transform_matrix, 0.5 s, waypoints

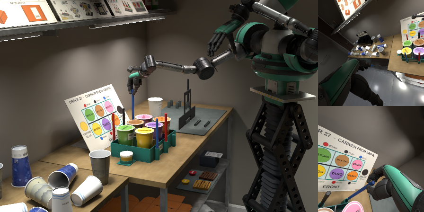R 628 -368 263, 6 -18 -98, 24 -95 19, 4, tips 16 41 122, 24 60 124, 6 60 125, -10 40 65, -22 39 58. L 412 178 530, 0 0 -100, -100 0 0, 96, tips 15 12 123, 21 -106 124, 4 -106 125, -13 -107 122, -28 -104 102. Base. Camera 1235 1631 754, -34 -90 -26, -94 35 -1
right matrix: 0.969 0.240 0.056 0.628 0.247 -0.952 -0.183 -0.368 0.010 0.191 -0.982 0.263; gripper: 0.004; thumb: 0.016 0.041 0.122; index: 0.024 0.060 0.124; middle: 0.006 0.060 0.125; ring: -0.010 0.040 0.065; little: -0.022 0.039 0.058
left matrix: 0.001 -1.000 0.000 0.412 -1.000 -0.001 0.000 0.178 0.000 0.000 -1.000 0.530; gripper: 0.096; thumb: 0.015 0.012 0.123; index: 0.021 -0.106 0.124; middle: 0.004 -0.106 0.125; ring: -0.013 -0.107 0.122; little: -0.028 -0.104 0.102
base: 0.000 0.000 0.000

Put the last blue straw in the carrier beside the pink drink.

right matrix: 0.969 0.242 0.048 0.629 0.246 -0.952 -0.181 -0.360 0.002 0.187 -0.982 0.227; gripper: 0.000; thumb: 0.016 0.045 0.121; index: 0.024 0.059 0.124; middle: 0.006 0.057 0.124; ring: -0.010 0.040 0.066; little: -0.021 0.039 0.059
left matrix: 0.000 -1.000 0.000 0.412 -1.000 0.000 -0.001 0.179 0.001 0.000 -1.000 0.530
base: 0.000 0.000 -0.001
